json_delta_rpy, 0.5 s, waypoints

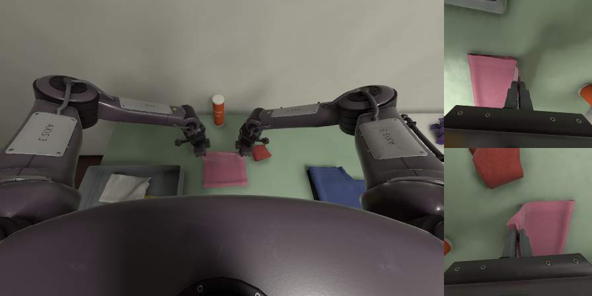R 473 -101 122, 4 9 -99, -100 -8 -5, 6. L 462 93 151, 6 -8 -99, 100 7 5, 3. Base. Head 0 62. Camera 122 0 842, 47 0 -89, 0 -100 0

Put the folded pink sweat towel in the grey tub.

{"right": {"position": {"x": -27.1, "y": -2.4, "z": -9.9}, "rotation": {"roll": -0.1, "pitch": 0.4, "yaw": 0.0}, "grip": 0.04}, "left": {"position": {"x": -34.6, "y": -2.4, "z": -13.0}, "rotation": {"roll": 0.0, "pitch": 0.2, "yaw": 0.0}, "grip": 0.00}}
